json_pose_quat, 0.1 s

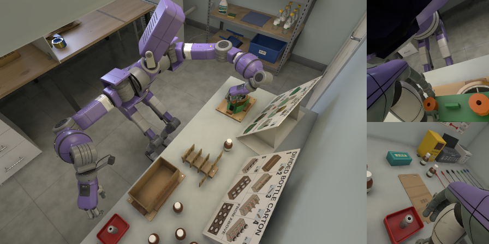R 419 -620 176, 0 0 -100, 57 -82 0, 40, tips 15 20 125, 23 74 125, 6 74 125, -10 40 66. L 545 196 91, 0 0 -100, 91 42 0, 21, tips 17 -30 124, 24 -66 125, 4 -65 125, -10 -43 55. Base. Camera 794 -569 935, -38 46 -81, 80 60 -3
{"right": {"position": [0.419, -0.620, 0.176], "rotation": [0.002, 0.954, 0.301, -0.002], "gripper": 0.040, "thumb": [0.015, 0.020, 0.125], "index": [0.023, 0.074, 0.125], "middle": [0.006, 0.074, 0.125], "ring": [-0.010, 0.040, 0.066]}, "left": {"position": [0.545, 0.196, 0.091], "rotation": [0.001, -0.536, -0.844, -0.002], "gripper": 0.021, "thumb": [0.017, -0.030, 0.124], "index": [0.024, -0.066, 0.125], "middle": [0.004, -0.065, 0.125], "ring": [-0.010, -0.043, 0.055]}, "base": [0.000, 0.000, 0.000]}

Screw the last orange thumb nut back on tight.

{"right": {"position": [0.419, -0.619, 0.177], "middle": [0.006, 0.073, 0.125]}, "left": {"position": [0.545, 0.197, 0.101], "rotation": [0.000, -0.331, -0.943, -0.001], "gripper": 0.024, "thumb": [0.017, -0.028, 0.124], "index": [0.024, -0.068, 0.125], "middle": [0.005, -0.067, 0.125], "ring": [-0.010, -0.043, 0.056]}}
